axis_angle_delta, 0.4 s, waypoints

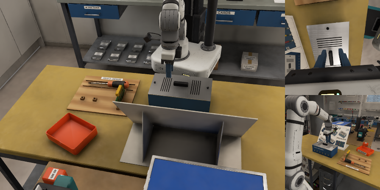R 495 166 1034, 1 -1 -100, -97 -26 -1, 34. Camera 1295 542 1712, -62 -40 -67, -49 87 -7

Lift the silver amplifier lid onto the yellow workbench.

position: -0.4 4.6 -0.2; rotation: 0.98 0.09 -0.16 0.5; gripper: 3.3
